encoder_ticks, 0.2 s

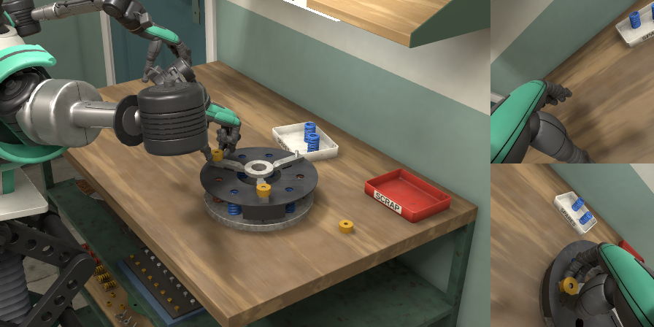R joints 128 67 -124 138 58 -65 74, 424 -176 93, -2 -2 -100, 100 8 -2, 19, tips 16 30 124, 24 63 125, 6 64 125, -10 40 59, -21 39 54. L joints 77 56 -61 126 54 -89 62, 485 153 149, 0 -1 -100, -100 0 0, 96, tips 15 12 123, 21 -106 124, 4 -106 125, -13 -107 122, -28 -104 102. Torso joints 238. Base. Camera -244 -1310 796, 48 73 -48, 84 -55 0
3499,2811,637,3620,2703,1309,2891,19,16,30,124,24,63,125,6,64,125,-10,40,59,-21,39,54,2923,2681,1356,3477,2659,1033,2753,96,15,12,123,21,-106,124,4,-106,125,-13,-107,122,-28,-104,102,238,0,0,2048

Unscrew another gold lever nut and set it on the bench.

3525,2889,607,3579,2856,1484,2473,4,16,51,117,22,53,122,6,52,121,-10,40,58,-21,39,53,2925,2682,1357,3478,2661,1031,2752,96,15,12,123,21,-106,124,4,-106,125,-13,-107,122,-28,-104,102,236,0,0,2048
